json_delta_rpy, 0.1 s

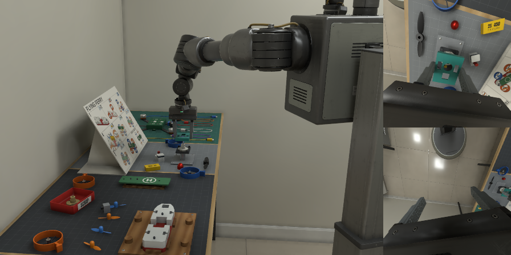R 369 -115 475, 0 0 -100, 0 100 0, 110. L 654 346 107, 0 0 -100, 36 93 0, 55. Camera -937 758 619, 92 -26 -28, -27 -96 0

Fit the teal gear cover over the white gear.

{"left": {"position": {"x": 0.0, "y": 0.4, "z": -10.4}, "grip": 0.41}}
